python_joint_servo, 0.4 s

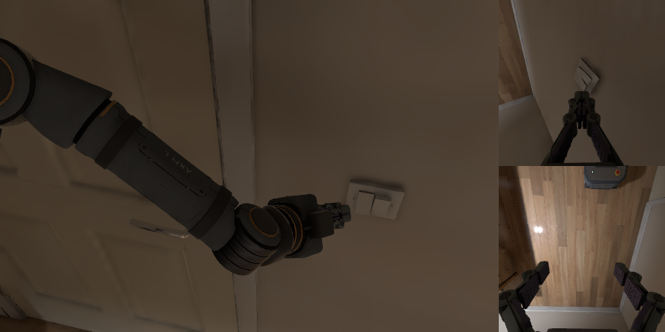R joints 55 0 59 0 -114 0, 641 -216 1141, 0 0 -100, 0 100 0, 106. L joints -21 124 106 59 -57 57, 549 558 1268, 44 63 -64, -31 78 55, 0. Torso joints 892. Camera 541 101 2038, -15 55 -82, 97 24 -2
right.servo_j([0.957, 0.001, 1.035, -0.001, -1.989, -0.001])
right.gripper.move(0.106)
left.servo_j([-0.362, 2.171, 1.848, 1.022, -0.997, 0.994])
left.gripper.move(0.000)
torso.move(0.892)

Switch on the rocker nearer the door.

right.servo_j([0.955, -0.001, 1.039, -0.002, -1.992, 0.000])
left.servo_j([-0.455, 2.233, 1.824, 0.956, -0.950, 1.127])
